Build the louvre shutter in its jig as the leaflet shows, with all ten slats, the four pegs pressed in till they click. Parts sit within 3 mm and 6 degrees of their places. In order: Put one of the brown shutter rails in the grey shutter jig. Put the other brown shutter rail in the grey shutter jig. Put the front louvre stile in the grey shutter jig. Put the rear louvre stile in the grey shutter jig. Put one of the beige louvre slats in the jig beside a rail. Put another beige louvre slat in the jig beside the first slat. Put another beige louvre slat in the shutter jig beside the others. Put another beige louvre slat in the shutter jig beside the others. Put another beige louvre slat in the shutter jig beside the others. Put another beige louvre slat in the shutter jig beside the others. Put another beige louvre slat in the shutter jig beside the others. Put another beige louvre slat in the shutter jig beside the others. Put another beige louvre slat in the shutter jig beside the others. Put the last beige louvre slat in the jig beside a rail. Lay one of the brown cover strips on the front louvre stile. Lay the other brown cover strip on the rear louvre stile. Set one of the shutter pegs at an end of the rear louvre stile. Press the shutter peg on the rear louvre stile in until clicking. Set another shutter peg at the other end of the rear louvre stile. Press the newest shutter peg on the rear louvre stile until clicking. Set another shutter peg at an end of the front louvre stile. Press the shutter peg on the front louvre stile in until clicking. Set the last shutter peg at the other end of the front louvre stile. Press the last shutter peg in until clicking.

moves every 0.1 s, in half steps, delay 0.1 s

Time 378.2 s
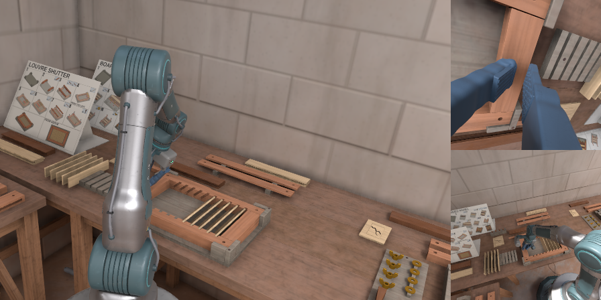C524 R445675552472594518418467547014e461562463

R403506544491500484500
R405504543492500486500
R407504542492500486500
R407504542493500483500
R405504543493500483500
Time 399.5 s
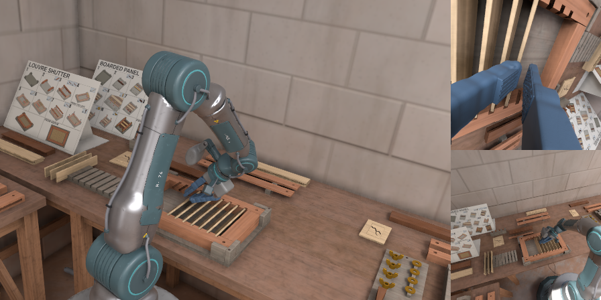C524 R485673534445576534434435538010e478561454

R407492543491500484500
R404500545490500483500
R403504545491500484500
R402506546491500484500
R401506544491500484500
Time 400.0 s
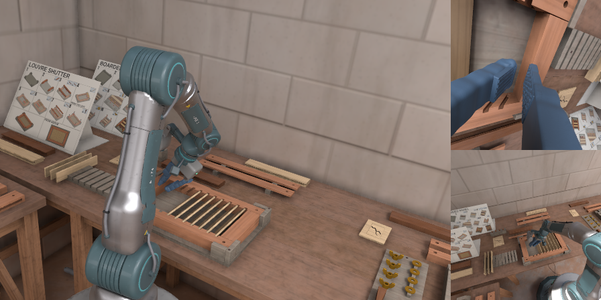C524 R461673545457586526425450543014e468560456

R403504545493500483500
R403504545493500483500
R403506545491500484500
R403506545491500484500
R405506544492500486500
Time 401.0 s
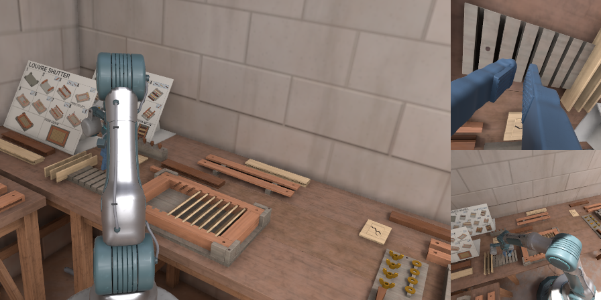C524 R410677569485598511415482549014e445572481

R408504544492500486500
R411504542492500486500
R416504539492500486500
R432502530494500490500
R454502520498500492500
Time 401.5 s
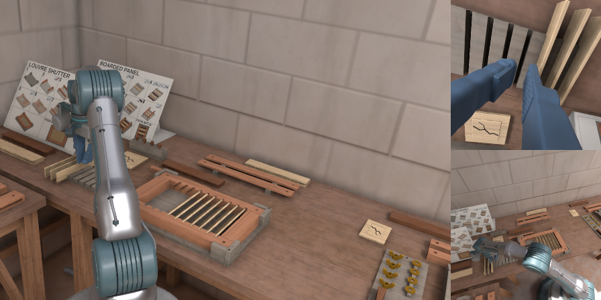C524 R389678579497600503414496550014e432584494

R479498508
hold
R502496499
hold
hold
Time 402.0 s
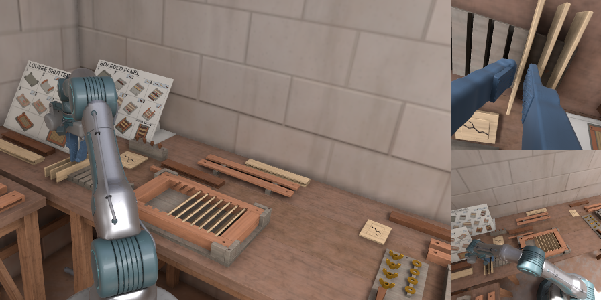C524 R385678581500600502413499550014e427590498

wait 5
R503496498
hold
R503496498
hold
hold
R503502498498500501500
R503510498
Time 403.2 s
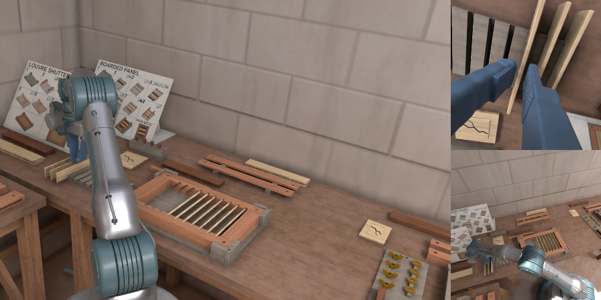C524 R385678581500600502413499550014e427590498

R502524499
R501532497
R502530496
R507518496
R505508497
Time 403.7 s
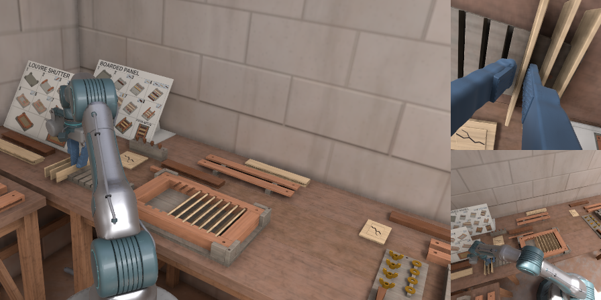C524 R385685581499600501413499550014e427592500

hold
R501498497
R501496497500500500486
hold
hold
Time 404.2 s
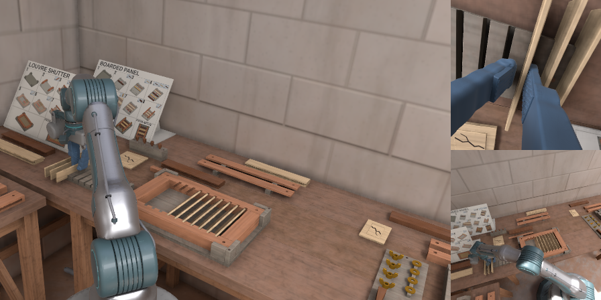C524 R386686581499600501413499550014e427592500

hold
hold
hold
R502470496
R506442494
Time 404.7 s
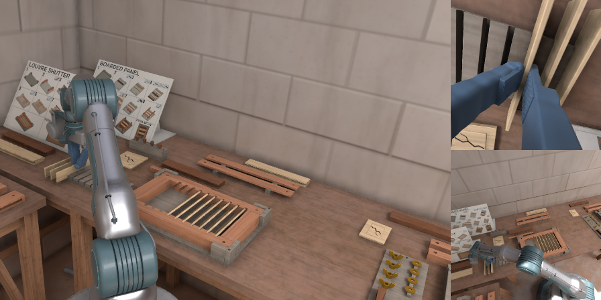C524 R386685581499600501413499550005e427592500

R524424486503500505500
R548430475505500509500
R574454464507500512500
R590480455508500514500
R597496451507500517500
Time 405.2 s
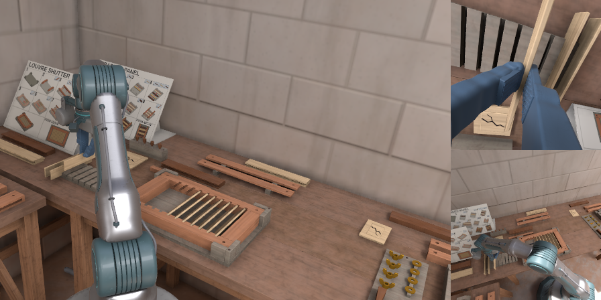C524 R399672575491599506414489550005e439577487

R596496451507500517500
R596496451509500516500
R596496451509500516500
R596496451509500516500
R597496453509500516500
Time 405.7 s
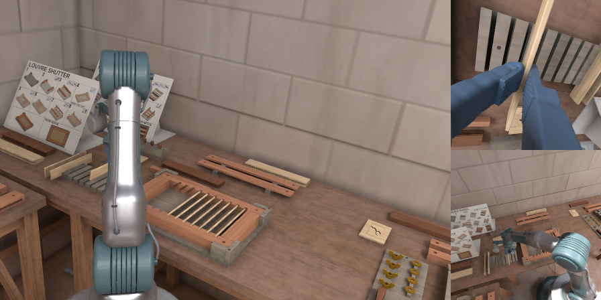C524 R424672562476596515417472548005e454565471

R598496453509500516500
R596496451509500516500
R596496451509500516500
R596496451509500516500
R596496451509500516500
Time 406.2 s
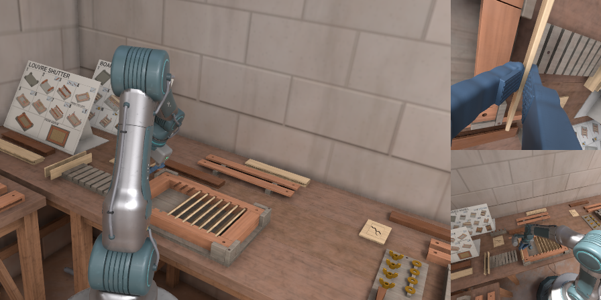C524 R450671551462589524423455545005e464561458

R596496451509500516500
R597496452509500516500
R596498453508500514500
R594498454508500514500
R586500456506498515500
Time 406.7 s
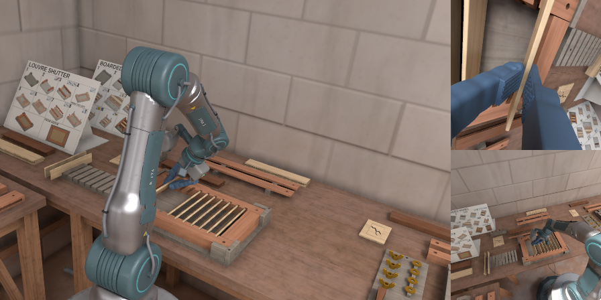C524 R475671539450580532431441541005e473560453

R561512469504498511500
R534522482
R511518491500500500500
R502506496
hold
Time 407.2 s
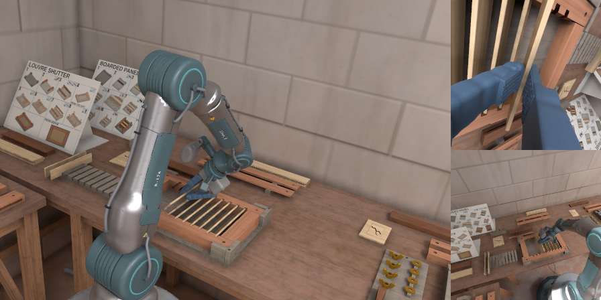C524 R484674534445577533434436539005e479562455

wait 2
R497498499
R495498499
hold
R497498499
hold
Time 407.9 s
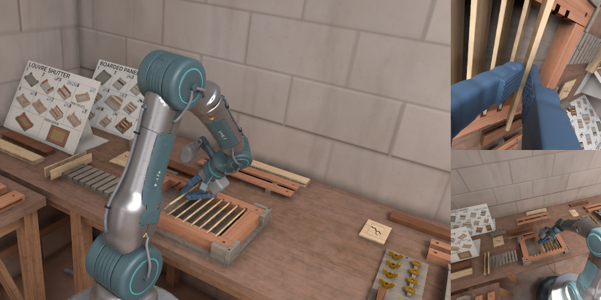C524 R484674534445577533434436539005e478562455

hold
hold
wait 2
R489508502500498504500
R482516506501496509500
R483518507
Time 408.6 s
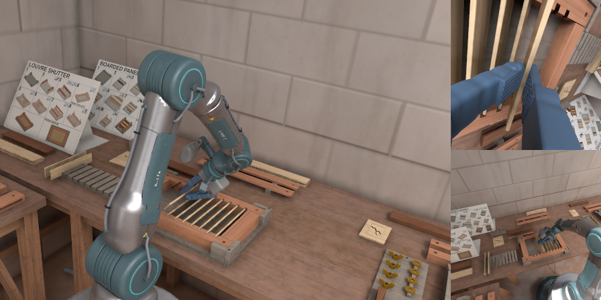C524 R483676535444576533435435538005e480563458

R487512505
R493506504
R497502504
R497502504502502499500
R493504504503504498500
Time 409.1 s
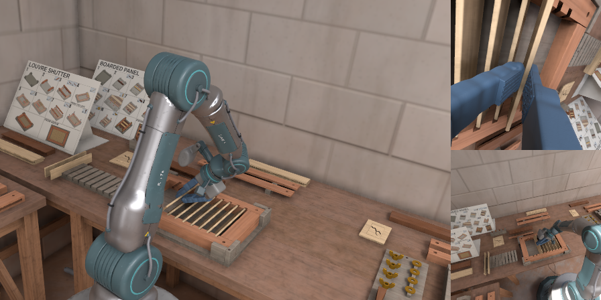C524 R481678537442575532435433537005e481564460

R495504503
hold
hold
hold
R500498500500500500510
R500498500500500500503
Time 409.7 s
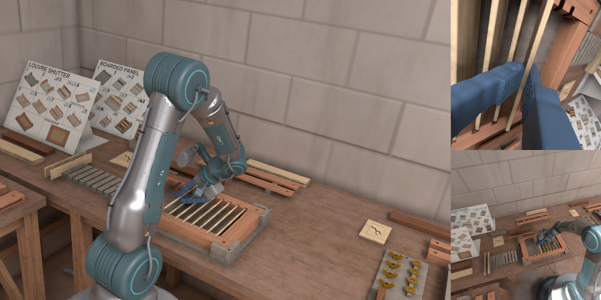C524 R480679537443575534436433537005e481563460

hold
hold
hold
hold
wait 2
R503472494
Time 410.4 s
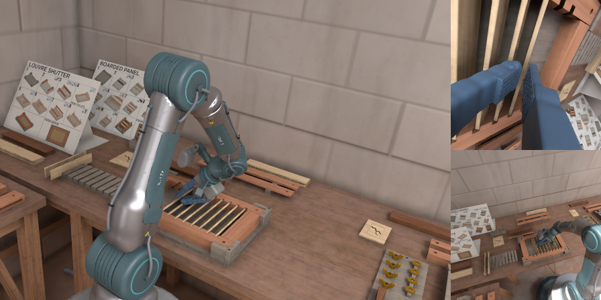C524 R480679537443575534436433538008e481564460

R503450494501500497506
R473454509497500490500
R434476529492500486500
R407492543491500484500
R402500543491500484500
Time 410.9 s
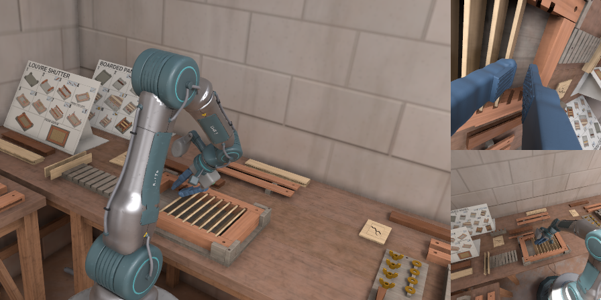C524 R472672541448580531431439540014e472561455

R402504543491500484500
R403506545491500484500
R402506546491500484500
R403506545491500484500
R403506545493500483500
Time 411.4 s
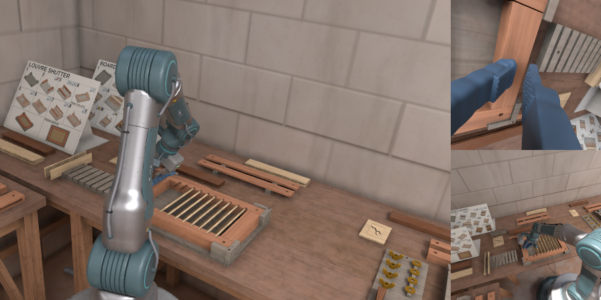C524 R447674552461589524423454545014e463562462

R403506545493500483500
R403506545491500484500
R405504543491500484500
R405504543492500486500
R405504543494500485500
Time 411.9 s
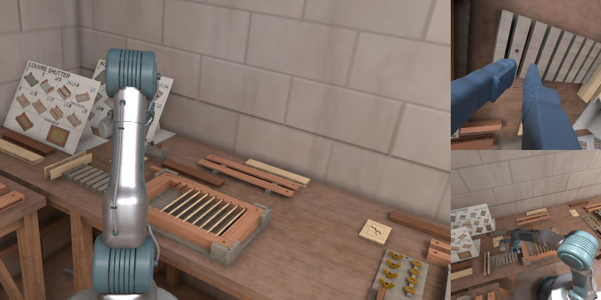C524 R422675564475596516417470548014e452568475

R406506545493500483500
R405504543491500484500
R407504542492500486500
R409504543492500486500
R411504542494500485500
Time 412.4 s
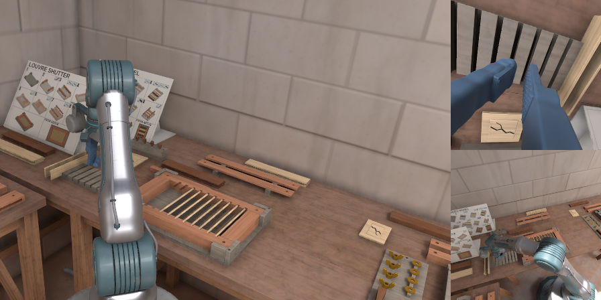C524 R397677576489599507414487550014e435581491

R416504539494500485500
R432502530494500490500
R454500520496500493500
R477498509
hold
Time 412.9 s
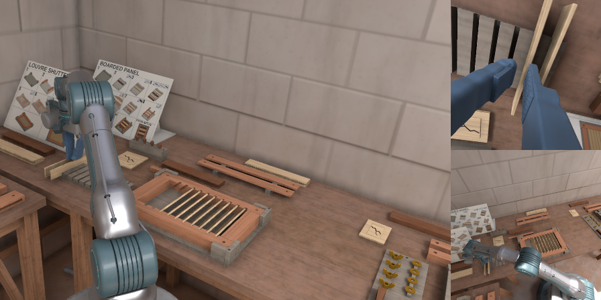C524 R379678585500600501413499550014e423596502

hold
hold
hold
hold
R503496498
R504496500
